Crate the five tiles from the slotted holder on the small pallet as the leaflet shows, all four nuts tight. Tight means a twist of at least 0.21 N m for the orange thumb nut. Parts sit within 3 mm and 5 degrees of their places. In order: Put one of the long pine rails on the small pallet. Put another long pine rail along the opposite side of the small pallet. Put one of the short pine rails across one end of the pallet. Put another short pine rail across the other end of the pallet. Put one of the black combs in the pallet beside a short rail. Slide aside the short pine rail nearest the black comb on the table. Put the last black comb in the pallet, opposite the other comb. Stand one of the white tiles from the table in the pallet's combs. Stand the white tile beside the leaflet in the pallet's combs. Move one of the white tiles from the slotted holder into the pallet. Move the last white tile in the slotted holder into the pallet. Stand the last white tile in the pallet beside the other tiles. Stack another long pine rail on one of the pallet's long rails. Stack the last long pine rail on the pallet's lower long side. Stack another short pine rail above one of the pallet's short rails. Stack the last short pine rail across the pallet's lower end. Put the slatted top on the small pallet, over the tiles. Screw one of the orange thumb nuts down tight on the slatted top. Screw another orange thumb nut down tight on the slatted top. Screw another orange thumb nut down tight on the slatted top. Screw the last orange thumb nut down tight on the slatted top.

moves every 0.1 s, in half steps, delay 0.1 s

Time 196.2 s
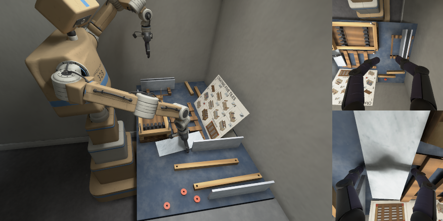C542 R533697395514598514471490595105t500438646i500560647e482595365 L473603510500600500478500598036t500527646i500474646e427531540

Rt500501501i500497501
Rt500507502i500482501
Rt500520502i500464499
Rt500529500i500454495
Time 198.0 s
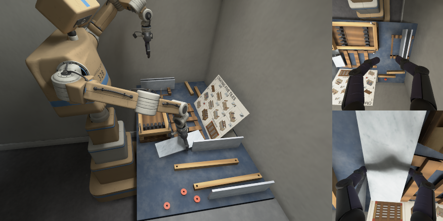C542 R532694395516598507467499594095t500443646i500555647e483591366 L473603510500600500478500598036t500527646i500474646e427531540

R496486501t500529499
hold
hold
hold
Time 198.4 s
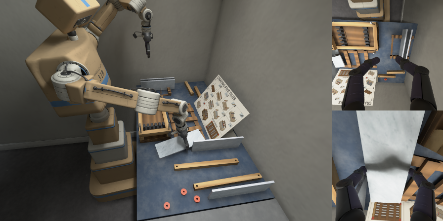C542 R532693395516598506466500594095t500443646i500555647e483590366 L473603510500600500478500598036t500527646i500474646e427531540

hold
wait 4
R491490496500492500500
R486490490500484500500
R480488481500472500500
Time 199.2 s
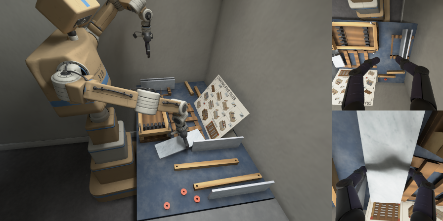C542 R531693394516598507461500592095t500443646i500555647e483589364 L473603510500600500478500598036t500527646i500474646e427531540

R475488476500462500500
R472486471498462500500e495496460
R467488465498468502500e493490461
R456492459499474504500e490488455
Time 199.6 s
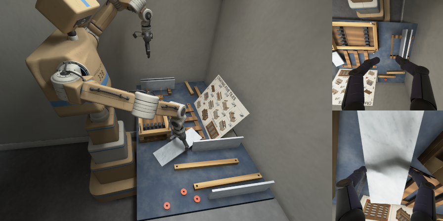C542 R526692388514599510440500580095t500443646i500555647e482587355 L473603510500600500478500598036t500527646i500474646e427531540

R449492454497480505500e487496450
R443494458497488505500e485502450
R440496460495494505500
R434498461495496507500
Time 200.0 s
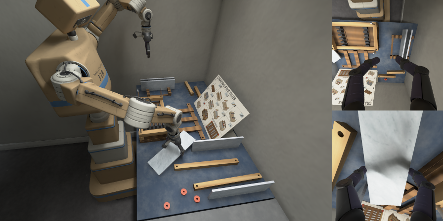C542 R515692379510599509432500573095t500443646i500555647e478586344 L473603510500600500478500598036t500527646i500474646e427531540

R434498461495496507500e480508459
R436498461495496507500e478508459
R436500459495496505500e479506463
R437500457495494505500e479498465
